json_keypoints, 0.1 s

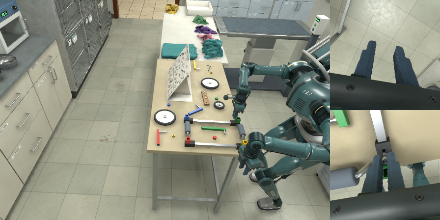R 453 0 898, 0 -1 -100, 1 -100 1, 9. L 511 447 952, 0 0 -100, -27 96 0, 28. Base. Camera 905 1104 1882, 0 -75 -66, -100 -3 4
{"right": {"points": [453.0, 0.9, 1017.5, 453.2, 14.1, 897.4, 453.4, -14.7, 897.7]}, "left": {"points": [511.3, 447.0, 1072.2, 504.8, 470.7, 952.3, 517.6, 424.3, 952.1]}, "base": [0.0, 0.0, 0.000]}

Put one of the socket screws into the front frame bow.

{"right": {"points": [450.9, 3.8, 1017.2, 451.4, 12.6, 897.1, 451.1, -7.4, 897.3]}, "left": {"points": [511.3, 446.9, 1072.2, 504.8, 470.6, 952.3, 517.7, 424.2, 952.1]}}
